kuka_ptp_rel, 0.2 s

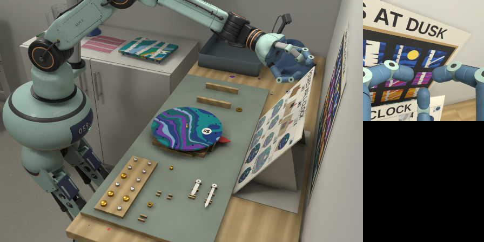R joints -7 36 67 73 -35 32, 816 -36 384, 89 -44 -15, -45 -88 -12, 27, tips 0 -23 133, 18 10 132, -18 11 133. Torso joints 265. Base. Camera 820 -978 836, -28 77 -58, 93 36 2

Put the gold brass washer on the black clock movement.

PTP_REL {A1 4.73, A2 -0.61, A3 0.11, A4 -7.60, A5 12.69, A6 5.26}
GRIP(25.5)
SET_thumb({thumb_x 0.0, thumb_y -1.1, thumb_z 0.0})
SET_index({index_x 1.3, index_y 0.9, index_z 1.4})
SET_middle({middle_x -1.7, middle_y 0.9, middle_z 0.9})
